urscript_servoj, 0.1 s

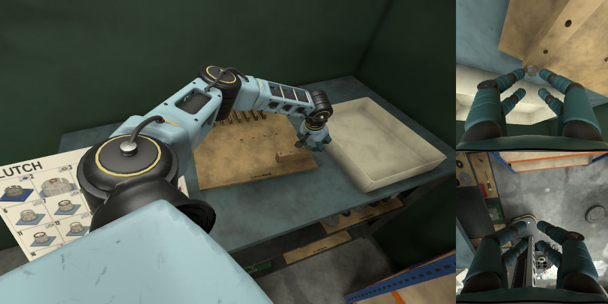R joints 96 64 -84 113 -84 99 -23, 434 -259 273, 0 0 -100, -30 -95 0, 15, tips 19 -16 131, 19 15 131, -19 16 131, -19 -16 131. L joints 78 47 -99 65 -105 51 127, 640 367 72, 38 8 -92, -19 98 0, 21, tips 19 18 131, 19 -19 131, -19 -18 131, -19 18 131. Torso joints 740. Base. Head 58 49. Camera 95 67 637, 34 56 -75, 85 -52 0
servoj([1.6668, 1.1176, -1.4694, 1.9760, -1.4628, 1.7239, -0.4010]) # right
rq_move(221) # right
set_thumb([0.019, -0.016, 0.131]) # right
set_index([0.019, 0.015, 0.131]) # right
set_middle([-0.019, 0.016, 0.131]) # right
set_ring([-0.019, -0.016, 0.131]) # right
servoj([1.3567, 0.8119, -1.7292, 1.1290, -1.8282, 0.8865, 2.2148]) # left
rq_move(207) # left
set_thumb([0.019, 0.018, 0.131]) # left
set_index([0.019, -0.019, 0.131]) # left
set_middle([-0.019, -0.018, 0.131]) # left
set_ring([-0.019, 0.018, 0.131]) # left
set_torso([0.740])
set_base([0.000, 0.000, 0.0000])
set_head([1.0204, 0.8498])

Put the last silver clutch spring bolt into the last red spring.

set_thumb([0.019, -0.016, 0.130]) # right
set_ring([-0.019, -0.015, 0.130]) # right
rq_move(220) # left
set_thumb([0.019, 0.013, 0.131]) # left
set_index([0.019, -0.014, 0.131]) # left
set_middle([-0.019, -0.013, 0.131]) # left
set_ring([-0.019, 0.013, 0.131]) # left
set_base([0.000, 0.000, 0.0003])
set_head([1.0186, 0.8496])
